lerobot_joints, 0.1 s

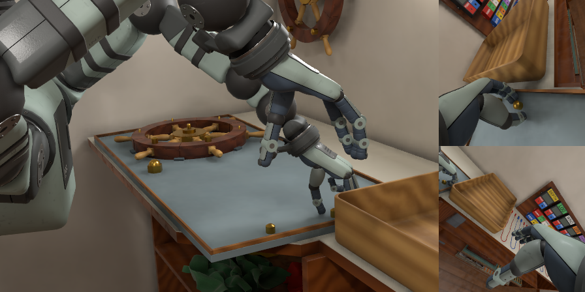R joints 171 65 45 96 83 -19 -68, 441 -411 240, 0 1 -100, 100 7 0, 81, tips 13 -10 103, 18 89 104, 3 90 105, -11 90 102. L joints 131 -14 30 84 14 -9 -7, 576 -65 27, 0 1 -100, -90 43 0, 26, tips 12 -19 104, 20 -58 105, 6 -58 105, -8 -34 55. Torso joints 628. Base. Camera 267 -1051 438, 11 96 -27, 99 -14 -7
{"right_j1.pos": 170.6, "right_j2.pos": 65.0, "right_j3.pos": 45.4, "right_j4.pos": 95.6, "right_j5.pos": 83.3, "right_j6.pos": -18.7, "right_j7.pos": -68.0, "right_grip.pos": 100, "right_thumb_x.pos": 12.5, "right_thumb_y.pos": -10.4, "right_thumb_z.pos": 103.3, "right_index_x.pos": 17.7, "right_index_y.pos": 89.0, "right_index_z.pos": 104.3, "right_middle_x.pos": 3.3, "right_middle_y.pos": 89.6, "right_middle_z.pos": 105.3, "right_ring_x.pos": -10.5, "right_ring_y.pos": 89.9, "right_ring_z.pos": 102.2, "left_j1.pos": 131.5, "left_j2.pos": -14.0, "left_j3.pos": 29.9, "left_j4.pos": 83.5, "left_j5.pos": 14.1, "left_j6.pos": -9.4, "left_j7.pos": -7.2, "left_grip.pos": 33, "left_thumb_x.pos": 12.4, "left_thumb_y.pos": -19.4, "left_thumb_z.pos": 104.3, "left_index_x.pos": 20.3, "left_index_y.pos": -58.3, "left_index_z.pos": 105.0, "left_middle_x.pos": 5.6, "left_middle_y.pos": -58.5, "left_middle_z.pos": 105.2, "left_ring_x.pos": -8.2, "left_ring_y.pos": -34.1, "left_ring_z.pos": 55.1, "t1.pos": 627.6, "forward.pos": 0.0, "left.pos": 0.0, "turn_left.pos": 0.0}

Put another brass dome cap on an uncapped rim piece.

{"right_j1.pos": 170.6, "right_j2.pos": 65.0, "right_j3.pos": 45.4, "right_j4.pos": 95.7, "right_j5.pos": 83.3, "right_j6.pos": -18.7, "right_j7.pos": -68.0, "right_grip.pos": 100, "right_thumb_x.pos": 12.5, "right_thumb_y.pos": -10.3, "right_thumb_z.pos": 103.3, "right_index_x.pos": 17.8, "right_index_y.pos": 89.0, "right_index_z.pos": 104.3, "right_middle_x.pos": 3.3, "right_middle_y.pos": 89.6, "right_middle_z.pos": 105.3, "right_ring_x.pos": -10.6, "right_ring_y.pos": 89.9, "right_ring_z.pos": 102.2, "left_j1.pos": 131.5, "left_j2.pos": -14.0, "left_j3.pos": 30.0, "left_j4.pos": 83.7, "left_j5.pos": 14.1, "left_j6.pos": -9.2, "left_j7.pos": -7.1, "left_grip.pos": 32, "left_thumb_x.pos": 12.4, "left_thumb_y.pos": -21.0, "left_thumb_z.pos": 104.3, "left_index_x.pos": 20.3, "left_index_y.pos": -57.3, "left_index_z.pos": 105.0, "left_middle_x.pos": 5.6, "left_middle_y.pos": -56.9, "left_middle_z.pos": 105.2, "left_ring_x.pos": -8.2, "left_ring_y.pos": -34.0, "left_ring_z.pos": 55.2, "t1.pos": 627.6, "forward.pos": 0.0, "left.pos": 0.0, "turn_left.pos": 0.0}
